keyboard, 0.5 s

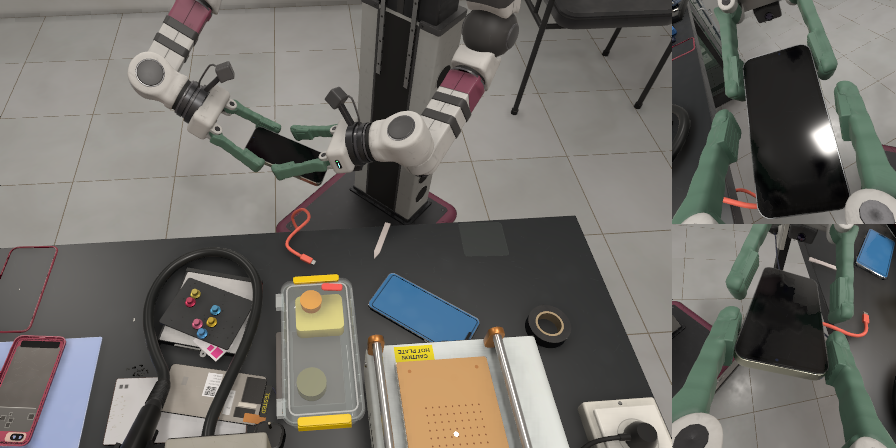R -125 662 680, 83 52 -22, -26 0 -97, 71. L -76 664 666, -89 38 25, 27 1 96, 83. Camera 755, 0 79 61, 100 0 0

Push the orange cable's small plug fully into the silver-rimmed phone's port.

R> x10 L> d18 r10 s5
